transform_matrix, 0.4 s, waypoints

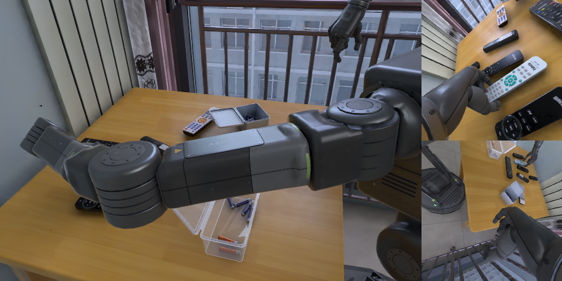R 448 -270 189, 0 -26 -97, 0 97 -26, 41, tips 15 8 117, 15 85 118, 7 44 74, -10 40 66, -21 39 59. L 539 520 20, 0 0 -100, -68 73 0, 26, tips 15 -18 124, 15 -75 125, 6 -43 74, -10 -40 66, -21 -39 59. Base. Camera -157 599 573, 70 -42 -58, -54 -84 -5
right matrix: -1.000 0.000 -0.003 0.448 0.001 0.966 -0.257 -0.270 0.003 -0.257 -0.966 0.189; gripper: 0.041; thumb: 0.015 0.008 0.117; index: 0.015 0.085 0.118; middle: 0.007 0.044 0.074; ring: -0.010 0.040 0.066; little: -0.021 0.039 0.059
left matrix: -0.730 -0.683 -0.004 0.539 -0.683 0.730 0.003 0.520 0.001 0.005 -1.000 0.020; gripper: 0.026; thumb: 0.015 -0.018 0.124; index: 0.015 -0.075 0.125; middle: 0.006 -0.043 0.074; ring: -0.010 -0.040 0.066; little: -0.021 -0.039 0.059
base: 0.000 0.000 0.000

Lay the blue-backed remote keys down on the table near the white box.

right matrix: -1.000 0.000 -0.003 0.448 0.001 0.967 -0.256 -0.270 0.003 -0.256 -0.967 0.189; little: -0.020 0.039 0.059
left matrix: -0.730 -0.683 -0.005 0.540 -0.683 0.730 0.002 0.520 0.002 0.005 -1.000 0.020; gripper: 0.008; thumb: 0.015 -0.023 0.124; index: 0.016 -0.069 0.125; middle: 0.006 -0.044 0.073; ring: -0.010 -0.040 0.065; little: -0.021 -0.039 0.058
